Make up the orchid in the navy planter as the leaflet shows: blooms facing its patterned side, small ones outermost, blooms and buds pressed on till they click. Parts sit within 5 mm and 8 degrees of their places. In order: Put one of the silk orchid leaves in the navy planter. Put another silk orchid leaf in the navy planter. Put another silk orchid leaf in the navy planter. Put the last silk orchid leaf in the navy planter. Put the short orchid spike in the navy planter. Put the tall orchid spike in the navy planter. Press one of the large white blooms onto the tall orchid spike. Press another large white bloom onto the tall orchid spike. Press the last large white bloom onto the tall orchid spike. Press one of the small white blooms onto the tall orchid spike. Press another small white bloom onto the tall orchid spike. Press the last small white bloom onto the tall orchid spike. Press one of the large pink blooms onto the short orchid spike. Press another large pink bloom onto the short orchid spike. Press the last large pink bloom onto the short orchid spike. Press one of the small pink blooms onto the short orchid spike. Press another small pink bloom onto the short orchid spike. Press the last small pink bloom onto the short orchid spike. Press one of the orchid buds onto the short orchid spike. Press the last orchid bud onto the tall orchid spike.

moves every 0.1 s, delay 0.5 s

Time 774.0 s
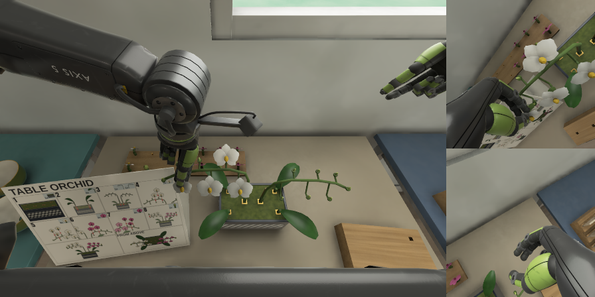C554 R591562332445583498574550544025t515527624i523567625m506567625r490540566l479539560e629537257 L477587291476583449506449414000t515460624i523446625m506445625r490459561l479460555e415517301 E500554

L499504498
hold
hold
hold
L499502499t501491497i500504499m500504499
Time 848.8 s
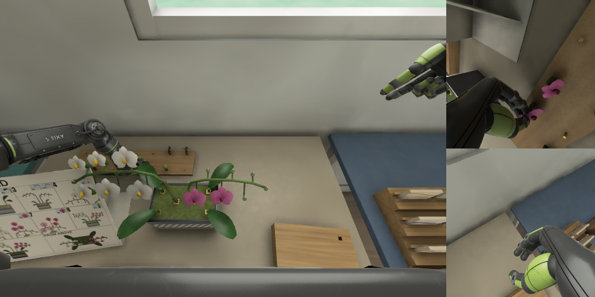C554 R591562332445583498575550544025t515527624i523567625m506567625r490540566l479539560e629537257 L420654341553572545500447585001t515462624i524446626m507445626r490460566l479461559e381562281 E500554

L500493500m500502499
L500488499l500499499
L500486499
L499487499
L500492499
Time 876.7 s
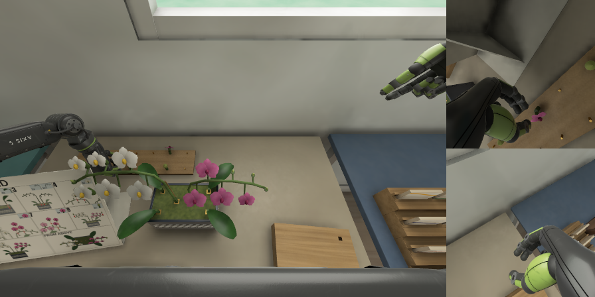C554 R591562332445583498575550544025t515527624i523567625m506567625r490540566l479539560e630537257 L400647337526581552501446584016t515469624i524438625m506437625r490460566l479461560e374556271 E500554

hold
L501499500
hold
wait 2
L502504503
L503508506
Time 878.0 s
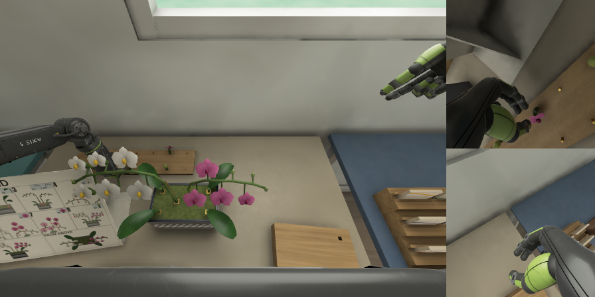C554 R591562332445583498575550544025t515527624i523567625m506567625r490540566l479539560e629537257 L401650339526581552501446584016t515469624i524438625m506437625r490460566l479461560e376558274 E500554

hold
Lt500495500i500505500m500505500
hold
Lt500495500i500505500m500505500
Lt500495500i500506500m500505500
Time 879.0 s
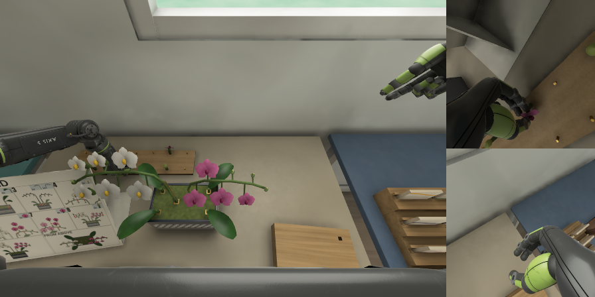C554 R591562332445583498575550544025t515527624i523567625m506567625r490540566l479539560e629537257 L403656342526581552500446584006t515464624i524442626m506442625r490460566l479461560e379561278 E500554

hold
L501498500t501496499r500500497
L501493500r500499498l500499498
L500488500
L500486500
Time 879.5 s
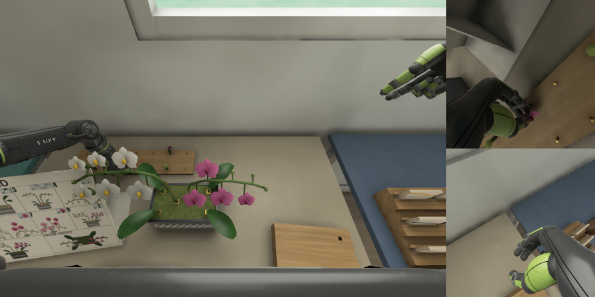C554 R591562332445583498575550544025t515527624i523567625m506567625r490540566l479539560e629537257 L403656342526581552500446584001t515461624i524444626m507446625r490460565l479461559e379561278 E500554

L500487499
L500492499
Lm499502499r500500499
hold
hold
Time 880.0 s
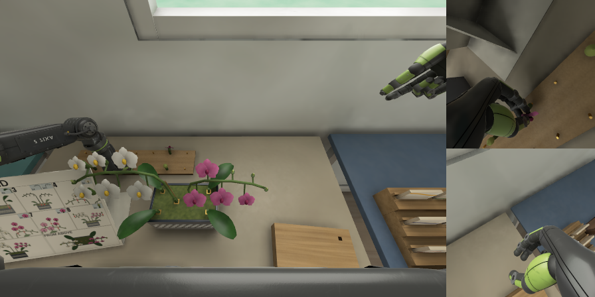C554 R591562332445583498575550544025t515527624i523567625m506567625r490540566l479539560e629537257 L403653343526581552500446584001t515461624i524445626m507446625r490459562l478460556e378560278 E500554

L505493502
L513485505500502500500
L524474509500509500500
L532467510499517500500
L535465509499526500500t500496499i500502500
L533468507499531500500e514487520
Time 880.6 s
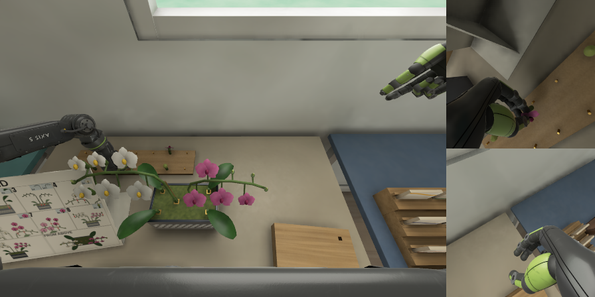C554 R591562332445583498575550544025t515527624i523567625m506567625r490540566l479539560e629537257 L403650343526581552500446584000t515461624i523446625m506446625r490459561l478460555e378559277 E500554

L532470505500534500500e515486520
L533470503500535500500
L533470502499535500500
L534471501499534501500
L535472499500534501500
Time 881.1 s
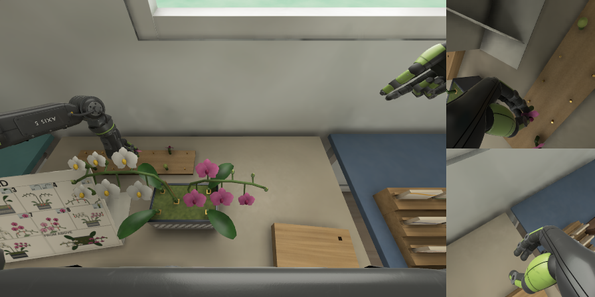C554 R591562332445583498575550544025t515527624i523567625m506567625r490540566l479539560e629537257 L417637347537582544520447582000t515461624i523446626m506446625r490459561l478460555e381555282 E500554

L536472497500534500500
L536473496500534500500
L536473494500534500500
L536473492500534501500e525484516
L536474491500534501500e526484515
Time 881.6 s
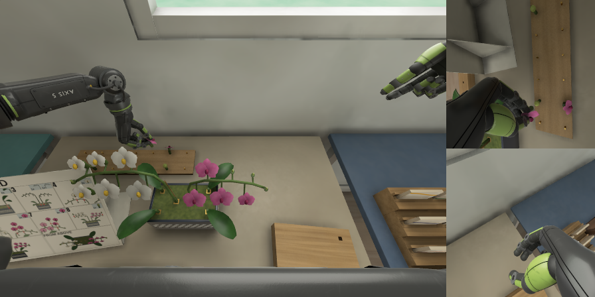C554 R591562332445583498575550544025t515527624i523567625m506567625r490540566l479539560e629537257 L435621347555583512566448555000t515461624i524446626m506446625r490459561l478460555e389547292 E500554

L537475489500535500500e526484513
L537477487500535500500
L537477485500534500500
L537477484500534500500t499496499
L537479481501534500500
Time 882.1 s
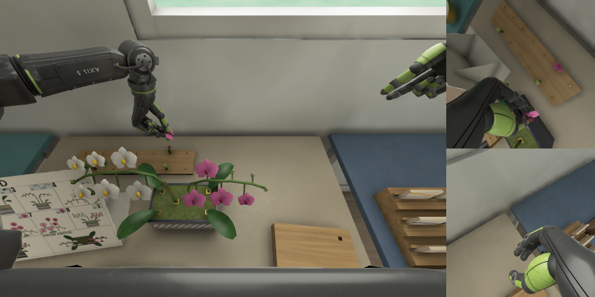C554 R591562332445583498574550544025t515527624i523567625m506567625r490540566l479539560e629537256 L455607344550583477586449505000t515461624i524446626m506446625r490459561l478460555e401540300 E500554

L537480479501534500500
L536481476500534500500
L535483474500534500500
L535485470501534500500
L534487467501533499500
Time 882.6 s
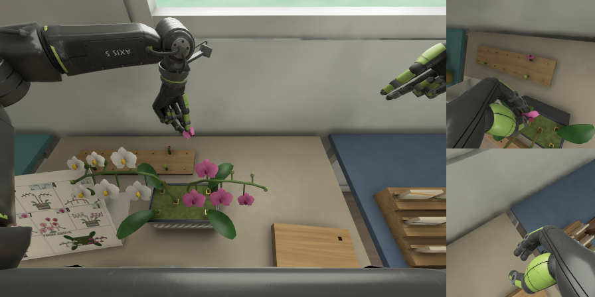C554 R591562332445583498574550544025t515527624i523567625m506567625r490540566l479539560e629537256 L474595336526584452572450452000t515461624i524446626m506446625r490459561l478460555e414533306 E500554

L533492462500526499500
L530497459500518500500e529492501
L520504467500510500500
L510509479
L502508491
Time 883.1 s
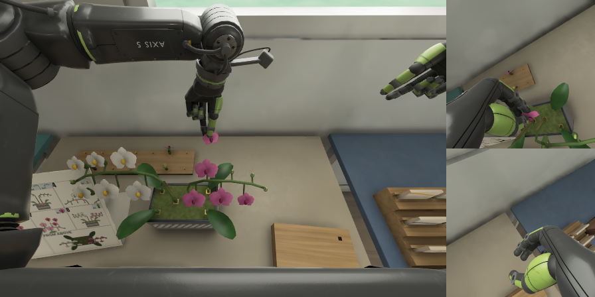C554 R591562332445583498574550544025t515527624i523567625m506567625r490540566l479539560e629537257 L492586323491584447529451418000t514461625i524446626m506446625r490459561l478460555e428527309 E500554

L499503497500499499500
hold
hold
hold
hold
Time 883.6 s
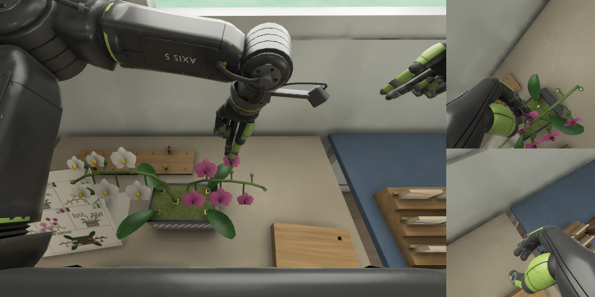C554 R590562332445583498574550544025t515527624i523567625m506567625r490540566l479539560e628537257 L505586306476585453503452412000t514461625i524446626m506446625r490459561l478460555e440525310 E500554

hold
L498499499
hold
hold
hold
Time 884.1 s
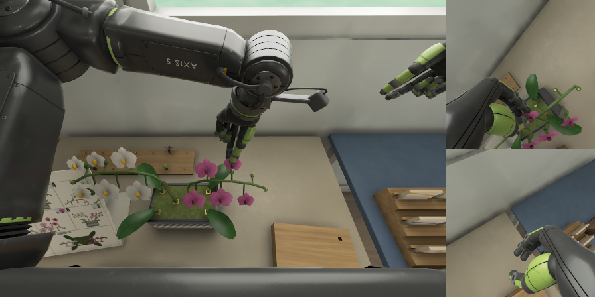C554 R590562332445583498574550544025t515527624i523567625m506567625r490540566l479539560e629537257 L505587306477585452503452412000t514461625i524446626m506446625r490459561l478460555e440525310 E500554

L499500498501498500500
L499502497501497500500
L499503496501496500500
L500503497501496499500
L499503498
L497504498
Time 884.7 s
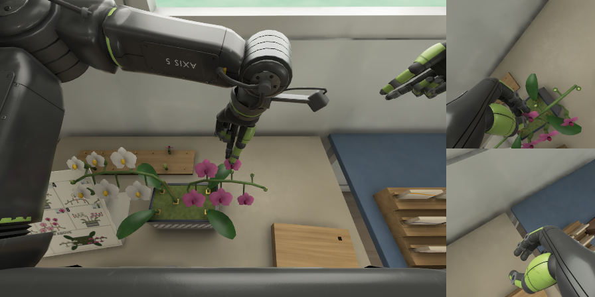C554 R590562332445583498574550544025t515527624i523567625m506567625r490540566l479539560e629537257 L505587306477585452503452412000t514461625i524446626m506446625r490459561l478460555e440525310 E500554

L497504498
L497504499
L498506499
L499507499
hold
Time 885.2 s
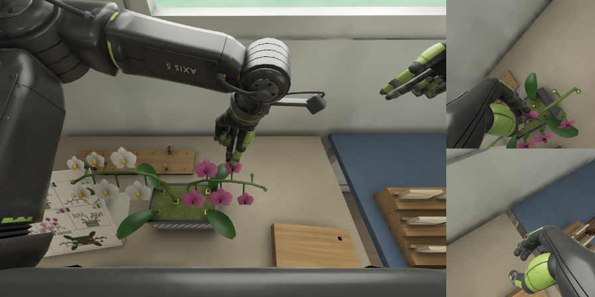C554 R590562332445583498574550544025t515527624i523567625m506567625r490540566l479539560e629537257 L505589305480586453508453412000t514461625i524446626m506446625r490459561l478460555e440526310 E500554

Lt502494498i500503498m500503499
hold
hold
L499501499t502493498i499504499m500503499
L499503499t502488496i498506498m500505497r500499499l501500499
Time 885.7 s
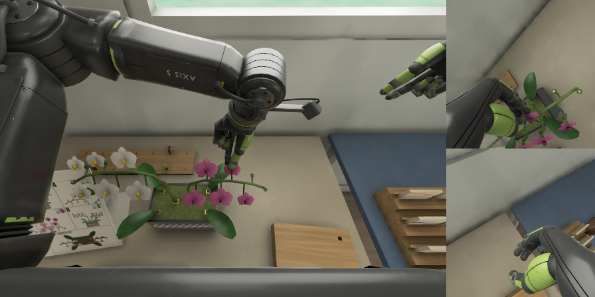C554 R590562332445583498574550544025t515527624i523567625m506567625r490540566l479539560e629537257 L505592305480586452508453412000t513462625i524447626m506446625r490459561l478460555e440527311 E500554

L499505499t502483494i497508497m500508496r500499498l501500498
L498507499t503480492i497509496r500500497l500499498
L497509498t504478491m499508496r499499497l500499498
L496510498t505475490i498509496l500499498
L496512498m499507496r500499498
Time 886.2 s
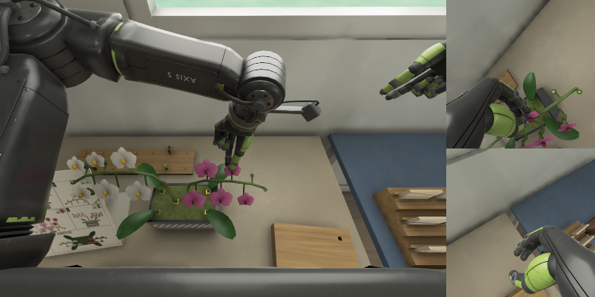C554 R590562332445583498574550544025t515527624i523567625m506567625r490540566l479539560e629537257 L505593305480586453508453412000t514462625i524448625m506447625r490459561l478460555e440528311 E500554

L496512498
L496512497r500499499l500500499
hold
L496508496
L496504496
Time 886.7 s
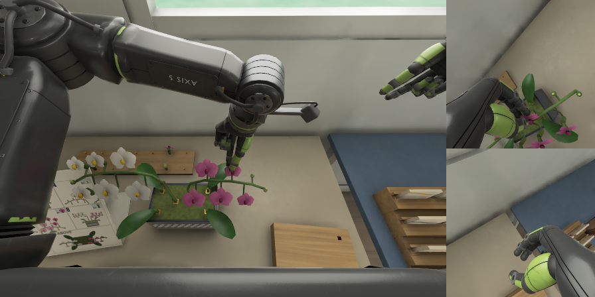C554 R590562332445583498574550544025t515527624i523567625m506567625r490540566l479539560e628537257 L505594305481586453508454412000t512464625i523451624m506450623r490458557l478458552e440529312 E500554

L496500496
L496496497
L494493498500500499500
L494492499t504477491i497510496m499510495
L496494500500500499500
hold
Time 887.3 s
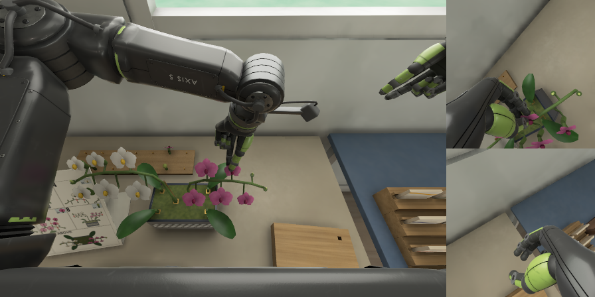C554 R590563332445583498574550544025t515527624i523567625m506567625r490540566l479539560e628537257 L505594305481586452508453412000t512463625i523451624m506450623r490457556l478458551e440529311 E500554

hold
Lt503484495i498508497m500508496
hold
Li498508496
L499502498t503484494
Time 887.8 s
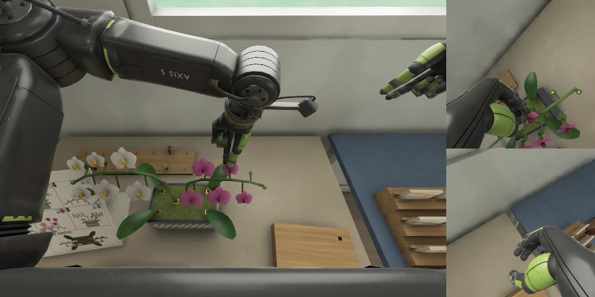C554 R590562332445583498574550544025t515527624i523567625m506567625r490540566l479539560e629537257 L504591305482586452508453412000t513461624i523449625m505448624r490457556l478458551e438528311 E500554

L499506498t502487495i498507497m500506496
L499505499t501495499i499503500m500502499
Lt500501500i500499500m500499500
Lt500502500i500496500m500496501
Lt500504500i500494500m500494501
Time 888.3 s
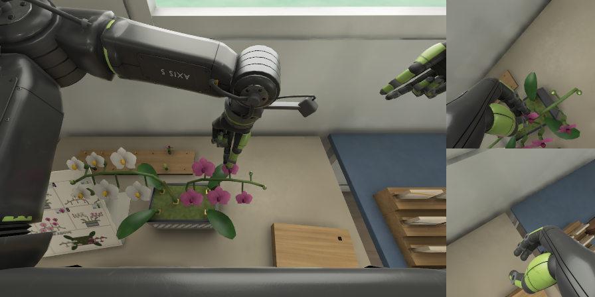C554 R590562332445583498574550544025t515527624i523567625m506567625r490540566l479539560e629537257 L504591305482586452508453412000t513462625i523449625m506448624r490457556l478458551e438528311 E500554

Lt501507499i501487500m500491501r500500503l500500502
Lt502506499i501487500r500500504l500501503
Lt502502499i501493500r500501504l501502506
Li500499501m500498500r500502506l501501504
Lr500503504l500500503
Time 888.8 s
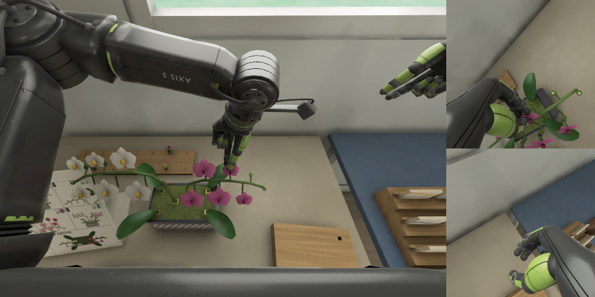C554 R590562332445583498574550544025t515527624i523567625m506567625r490540566l479539560e628537257 L504593305482586452508453412002t512465625i523449625m506447624r490457556l478458551e438529311 E500554

Lr500502503l500500502
L500493502r500500502
L501486507r500500502
L496479511500499500500l500500501
L487475515499497500500
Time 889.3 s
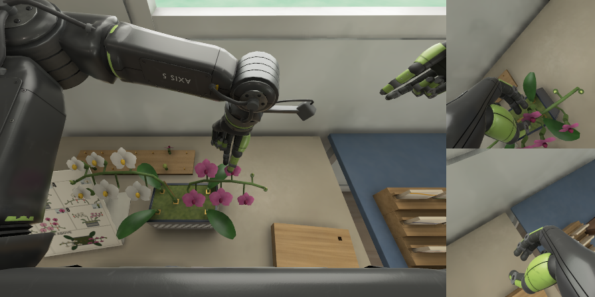C554 R590562332445583498574550544025t515527624i523567625m506567625r490540566l479539560e629537257 L504593305481586452508453412017t514470624i524437626m506438625r490459562l478460557e438529311 E500554

L473478517499487500500
L463486517500475500500l501501501
L460495515500468500500e467496491
L463499513499467500500
L466502511499466500500
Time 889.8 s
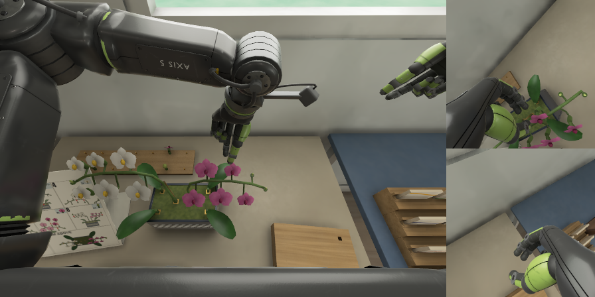C554 R590562332445583498574550544025t515527624i523567625m506567625r490540566l479539560e628537257 L503587309482586452509453412017t515469624i524438626m506438625r490460566l478460558e437526310 E500554

L467504510499466500500
L467506509499466500500
L467507509499466500500
L468509509500466500500e475505489
L469510509500466500500e476505488
